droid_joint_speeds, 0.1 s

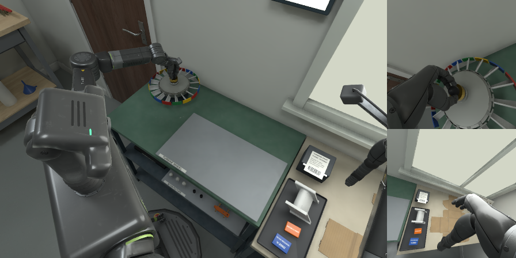R joints 120 45 -71 78 -98 103 -148, 501 -286 541, 0 0 -100, 100 0 0, 96, tips 15 -12 123, 21 106 124, 4 106 125, -13 107 122, -28 104 102. L joints 79 81 -87 84 62 -55 51, 471 599 143, -1 -2 -100, -79 -61 2, 19, tips 14 -30 124, 25 -63 124, 6 -64 124, -10 -43 56, -22 -42 51. Torso joints 340. Base. Camera 101 -289 943, 29 52 -80, 87 -50 -1

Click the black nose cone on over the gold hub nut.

[0.00, 0.00, 0.00, 0.01, 0.00, 0.00, 0.00, 0.00, 0.000, 0.000, 0.000, 0.000, 0.000, 0.000, 0.000, 0.000, 0.000, 0.000, 0.000, 0.000, 0.000, 0.000, 0.000, 0.03, -0.01, 0.03, 0.00, 0.01, -0.06, -0.03, 0.96, 0.000, 0.000, 0.000, 0.000, 0.000, 0.000, 0.000, 0.000, 0.000, 0.000, 0.000, 0.000, 0.000, 0.000, 0.000, 0.001, 0.000, 0.000, 0.00]
